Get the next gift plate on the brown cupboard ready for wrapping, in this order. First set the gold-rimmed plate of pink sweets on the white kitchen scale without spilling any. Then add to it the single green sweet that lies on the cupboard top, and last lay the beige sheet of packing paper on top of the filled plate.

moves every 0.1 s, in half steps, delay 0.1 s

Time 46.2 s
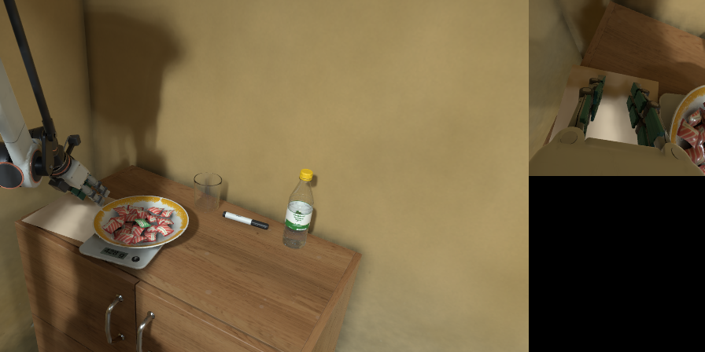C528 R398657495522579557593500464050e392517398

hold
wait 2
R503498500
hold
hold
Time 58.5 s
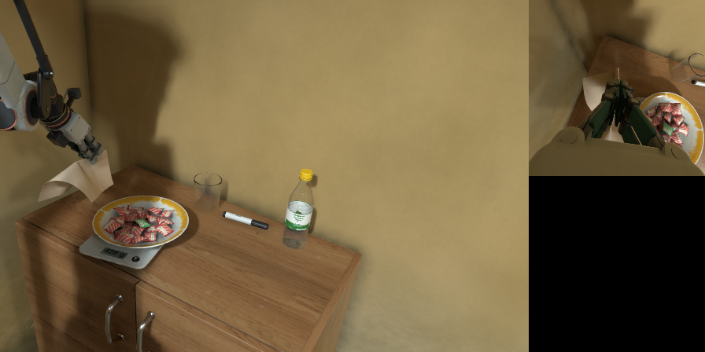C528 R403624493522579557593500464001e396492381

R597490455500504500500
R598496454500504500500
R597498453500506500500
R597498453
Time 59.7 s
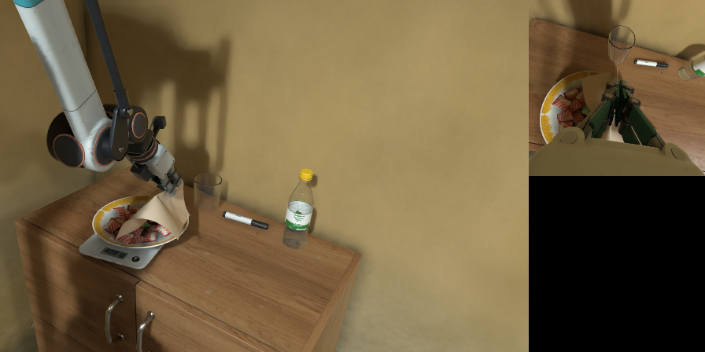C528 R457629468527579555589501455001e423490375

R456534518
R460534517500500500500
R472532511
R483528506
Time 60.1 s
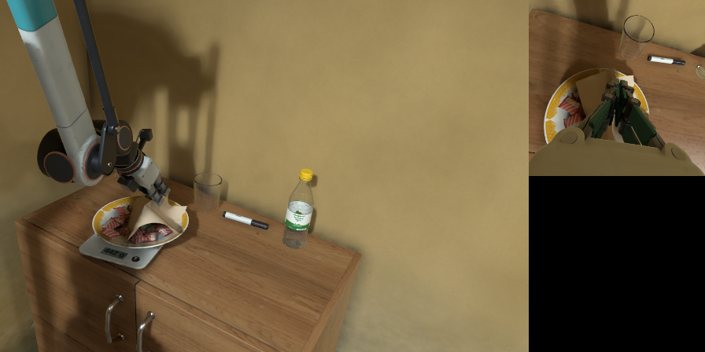C528 R448639473528579555589500455001e419497384

R492516500
hold
hold
hold
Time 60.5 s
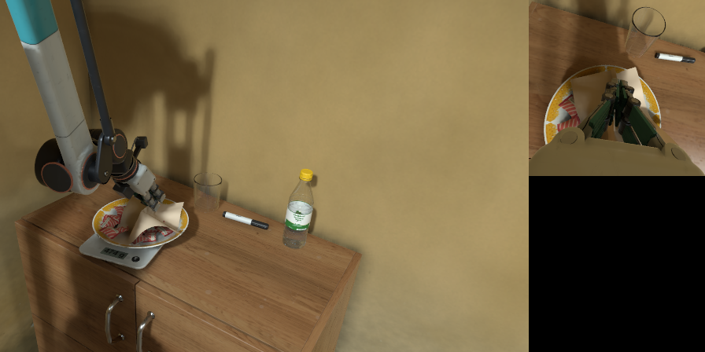C528 R446643474527579555589500455001e419501387

R499496499
hold
hold
R497496497
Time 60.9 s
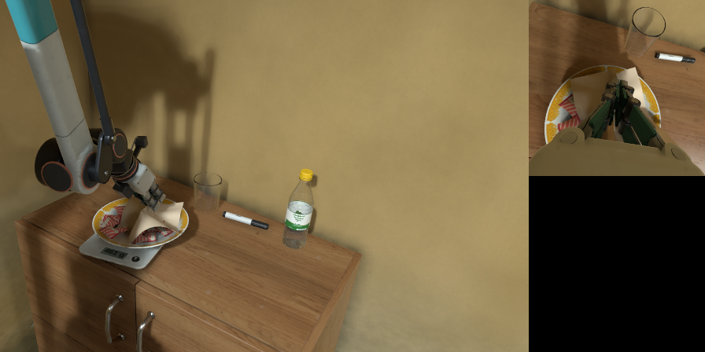C528 R446643474527579555589500455001e419501387

hold
hold
hold
hold
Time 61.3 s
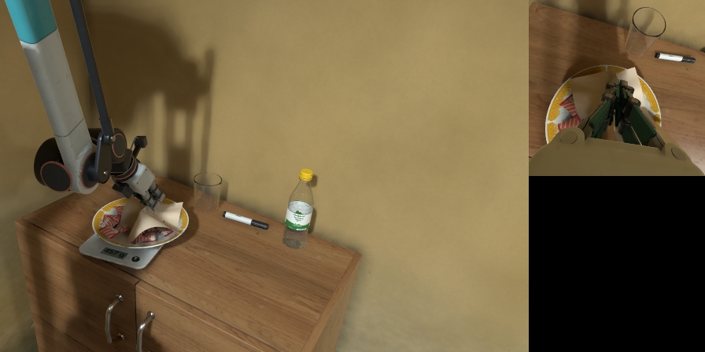C528 R446643474527579555589500455001e418501387

hold
R489496503
R482494507
R486496506
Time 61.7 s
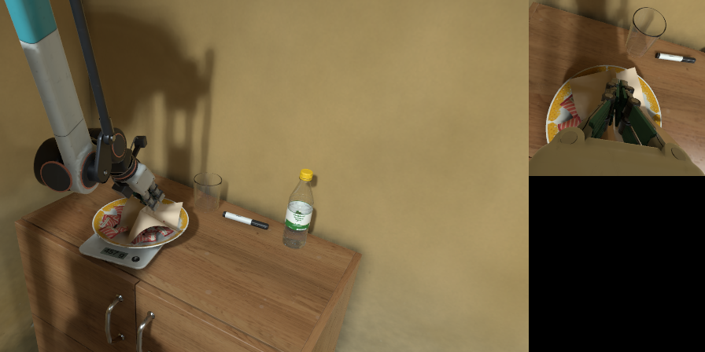C528 R445643474527579555589500455001e418501387

hold
hold
hold
hold
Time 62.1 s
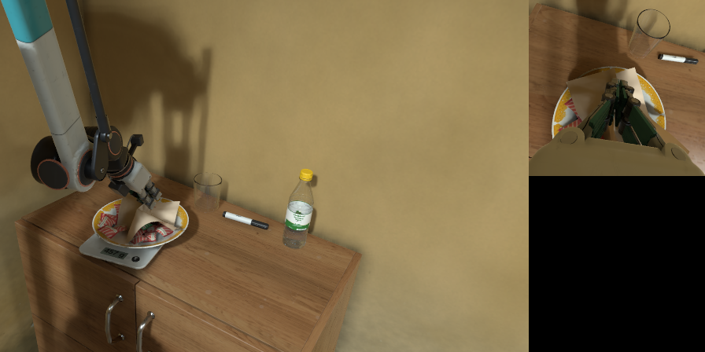C528 R443643475527579555589500455001e417501387

hold
R499496499500500500540
R499496499500500500540
R499496496500500500540
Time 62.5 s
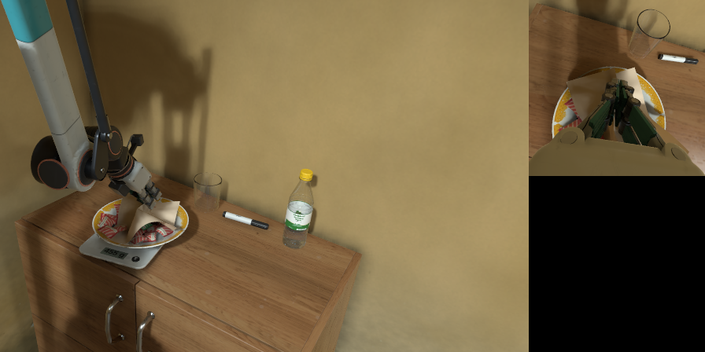C528 R443643475527579555589500455004e417501387

R499496496500500500539
hold
hold
hold
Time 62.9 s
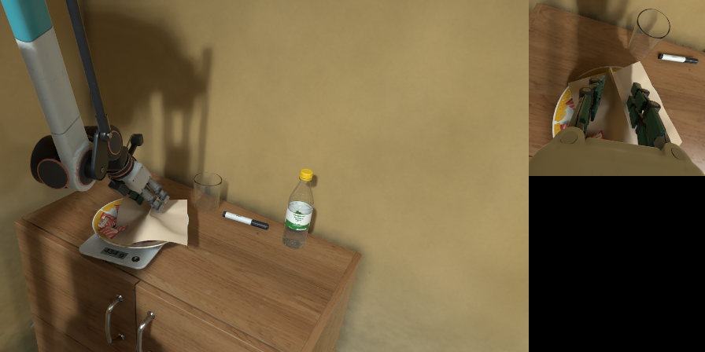C528 R443643475527579554589500455050e417500387

hold
R499488499
R499470499
R497454494
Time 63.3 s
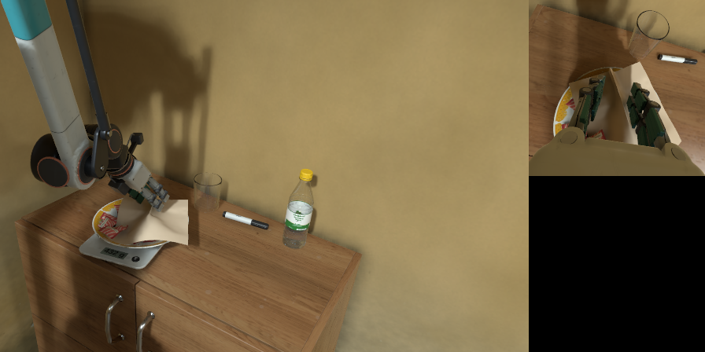C528 R443641475527579554589500455050e417500386

R494444489
R490440479
R482438465
R476438453
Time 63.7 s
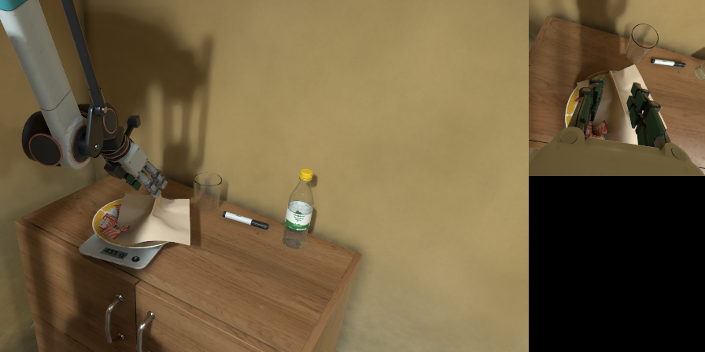C528 R441629472527580554589500455050e415491378

R474440447
R476448450
R482460462
R489474477
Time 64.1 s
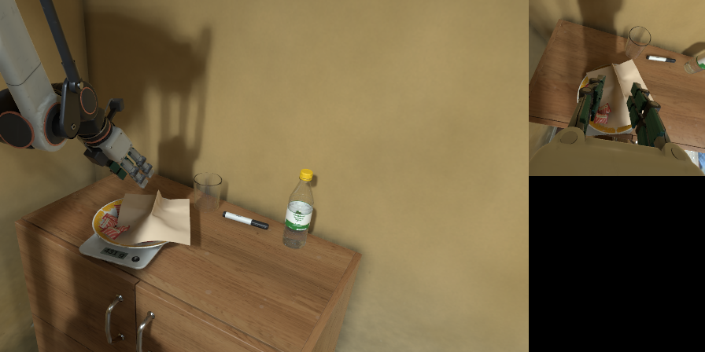C528 R436617461527579554589500455050e411479365

R496488490
hold
hold
R500498497
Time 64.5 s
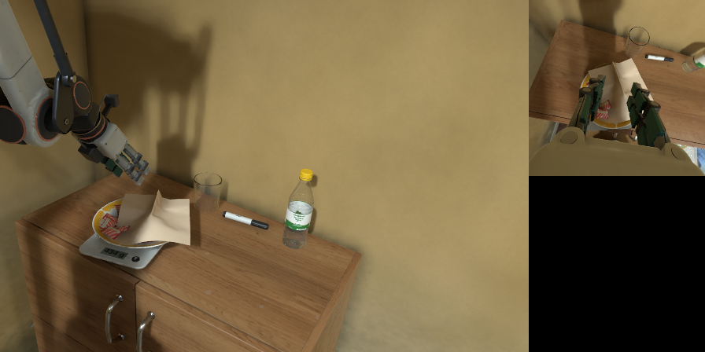C528 R435615459527579554589500455050e410477361

hold
R500498497
hold
R500498497
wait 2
R503500500503516511484
R506506500505532523500
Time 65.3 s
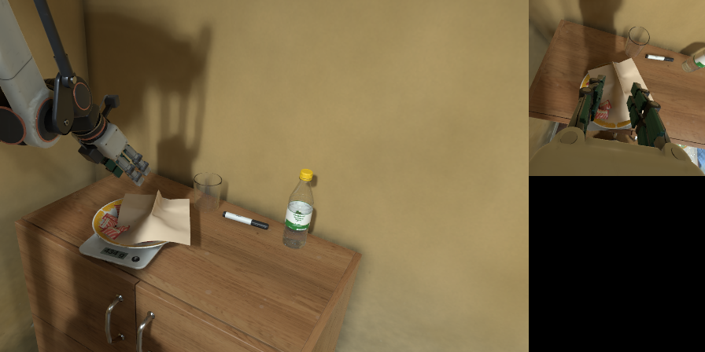C528 R435616459527580554589501454050e410477362

R508510503507542533500
R510510507508552540500
R510510507508556542500
R510512504508556542500
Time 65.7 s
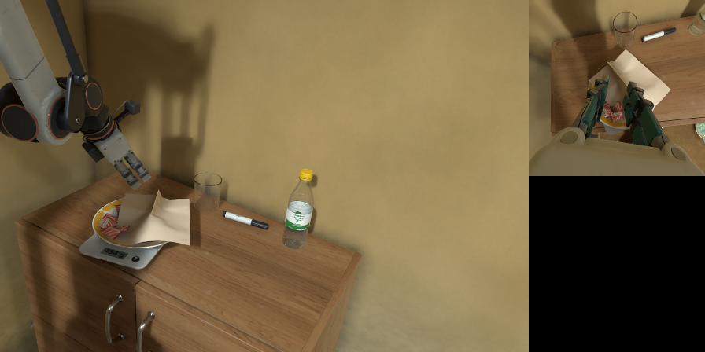C528 R437618461524583550563526427034e412478363

R511512506510556541500
R510512507508556542500
R510512507508556542500
R508510506508556542500
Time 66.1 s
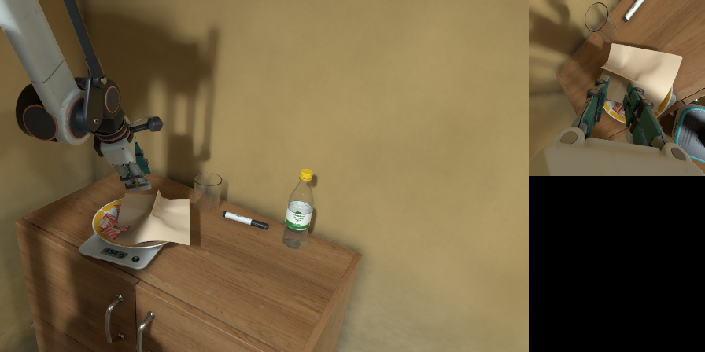C528 R440622463516587546515544412034e415480366

R508510506508556542500
R510512504508556542500
R510512507508556542500
R510510507508556542500
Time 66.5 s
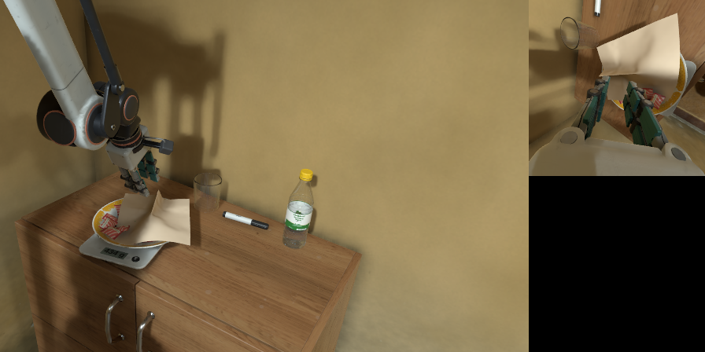C528 R442625464508588546461546420034e419483368

R508510506510556541500
R510510507510558541500
R510510507508556542500
R508512506508556542500
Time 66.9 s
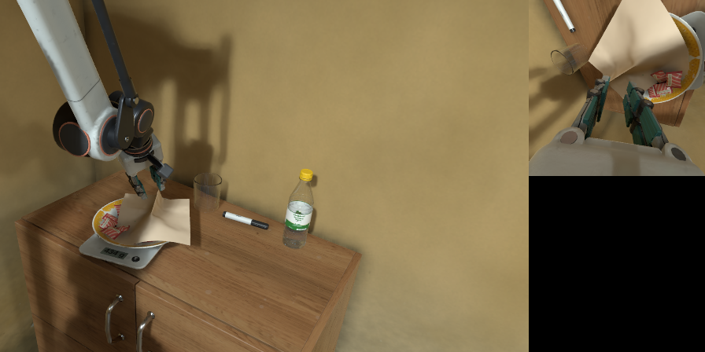C528 R444628467501586551419530450034e423486371

R507510504508554540500
R506510506508548537500
R506514506507534527500
R506520506504520516500
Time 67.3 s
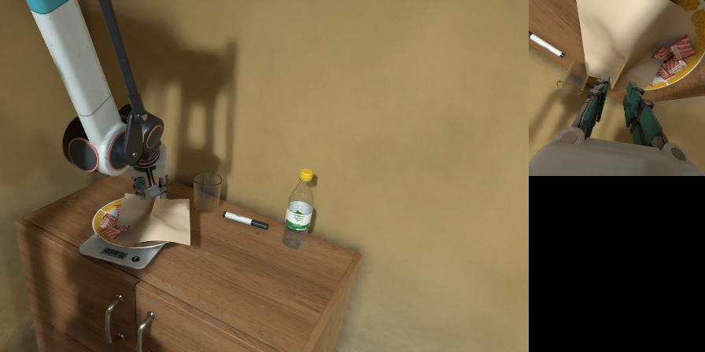C528 R446631468496582557401505487034e427490374

R501526507500508506500
R499532507499502501500
R497532506
R497528506
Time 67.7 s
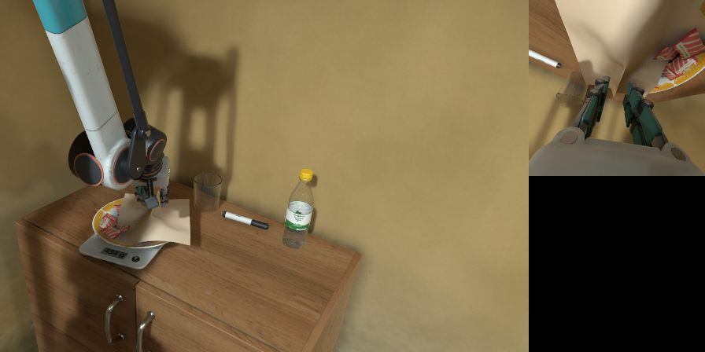C528 R447639470496582557400500493034e429495379

R499514501
R499502499
hold
hold
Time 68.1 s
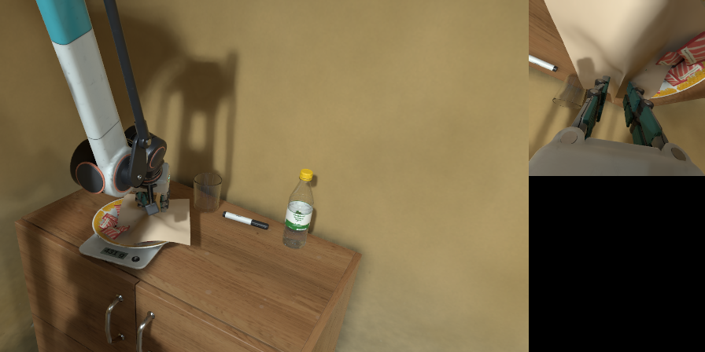C528 R446642471496582557400500493034e430499382

hold
hold
hold
R499496499
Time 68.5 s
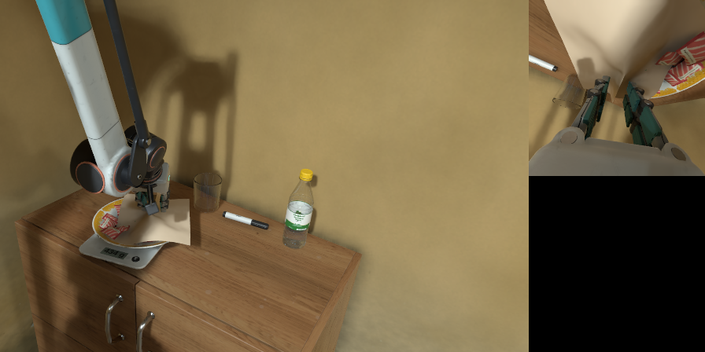C528 R446642471496582557400500493034e430499382

hold
hold
R499496499500500500466
hold
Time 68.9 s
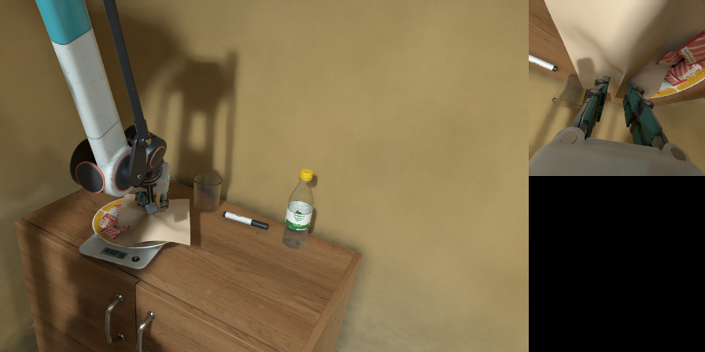C528 R446642471496582557400500493034e430499382

hold
hold
hold
hold
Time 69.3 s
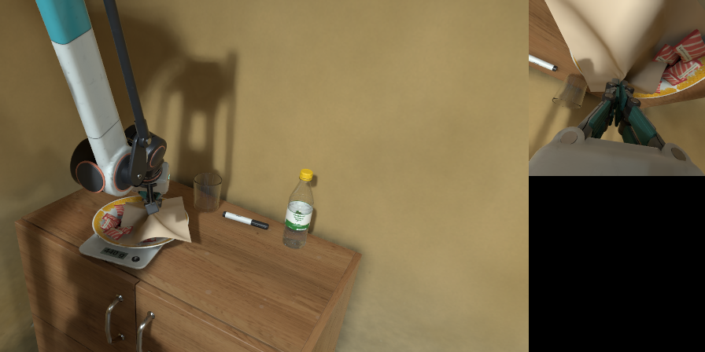C528 R446642471496582557400500493001e430499382

R500498497
hold
hold
hold
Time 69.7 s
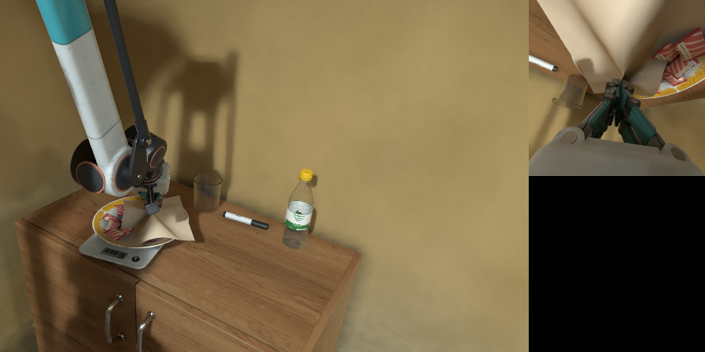C528 R446642471496582557400500493001e430499382

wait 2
R501486499
R504476499
R506470497
R504470499
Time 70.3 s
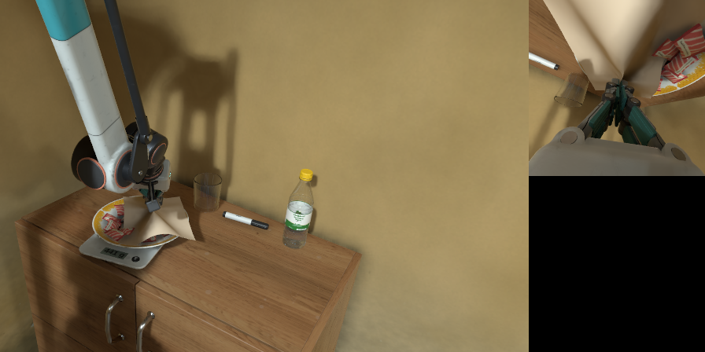C528 R447640471496582557400500493001e430497380

R501468499
R497466497
R493464496
R489464497
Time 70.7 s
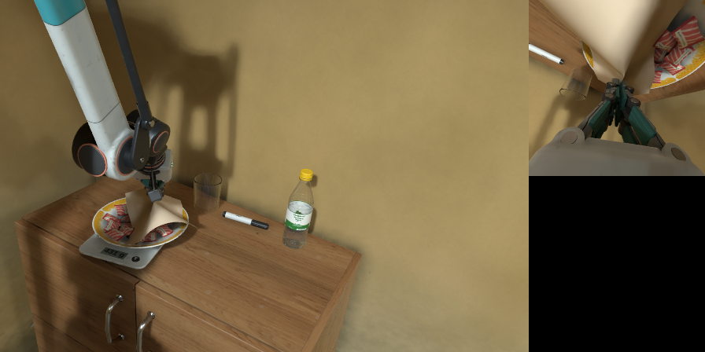C528 R448633471496582557400500493001e429492376

R489466497
R490468499
R494480497
R497492497
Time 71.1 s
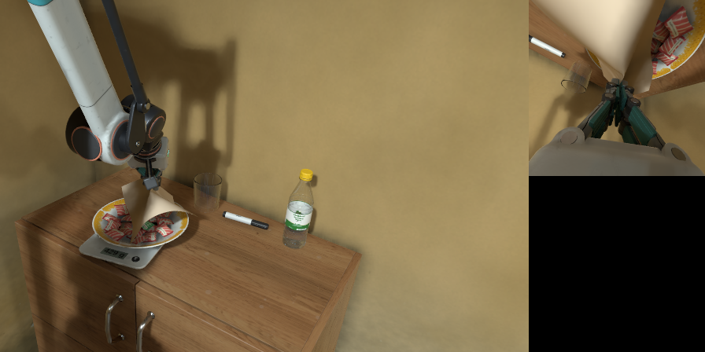C528 R446626471496582557400500493001e426487372

hold
hold
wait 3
R483496491501500501500
R465494484
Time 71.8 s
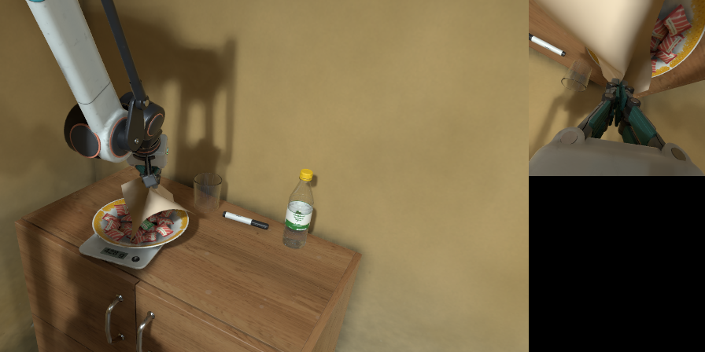C528 R445625471496582557400500493001e426487371

R453492481500500503500
R451492481499500504500
R453494481500500506500
R458496483
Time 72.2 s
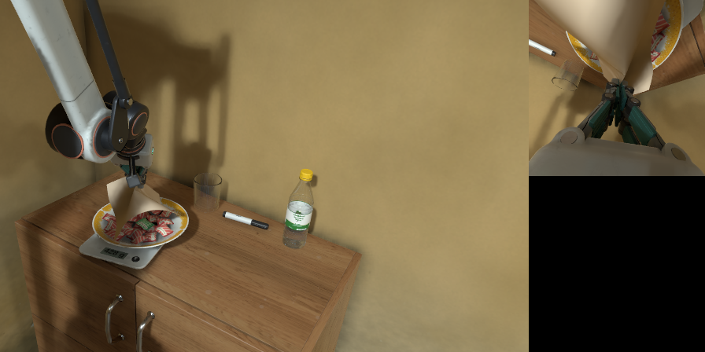C528 R436625468494582557400498493001e422485370

R476504487506500500500
R494512494511498497500
R508516500513498496500
R516518502513500496500
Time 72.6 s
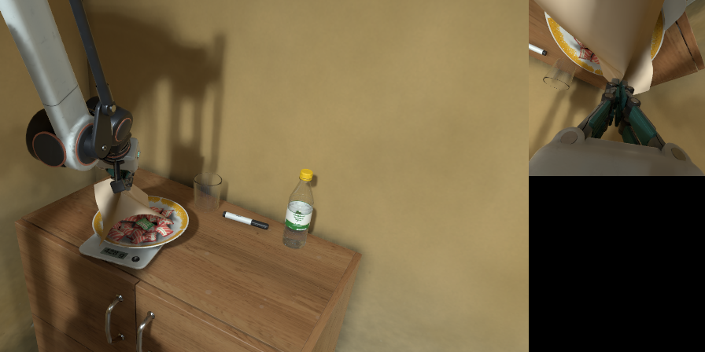C528 R431626466494579561400498493001e420485371

R517516503510500496500
R520514503504500496500
R523512503503500494500
R523512506503500494500
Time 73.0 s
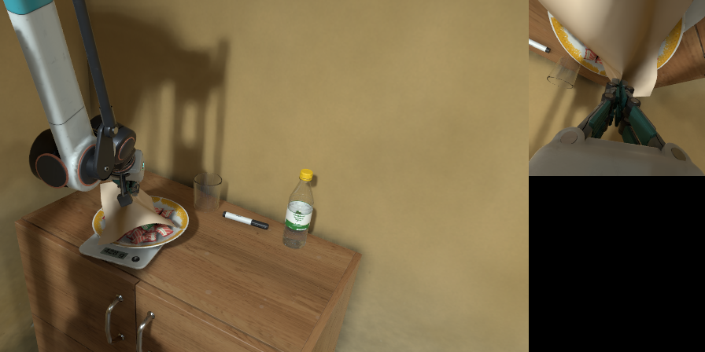C528 R435630467496575566400501492001e423490376

R523512506501500496500
R521510504501502496500
hold
R501498499501500499500
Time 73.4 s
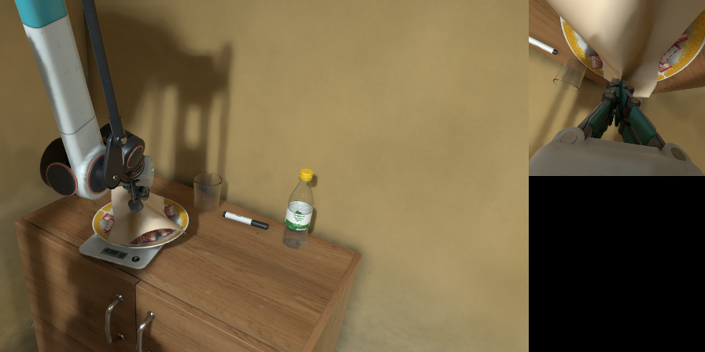C528 R440634468499574568400505493001e426494379

hold
hold
hold
hold
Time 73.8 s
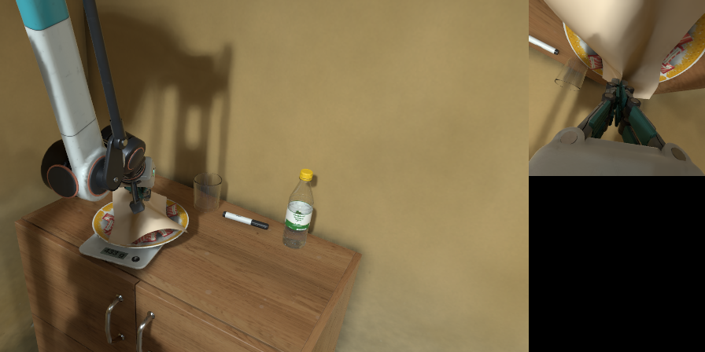C528 R440634469499573568400505493001e426494379

R503504500497500494500
R506512500494500489500
R506518503493502487500
R504518504492502489500
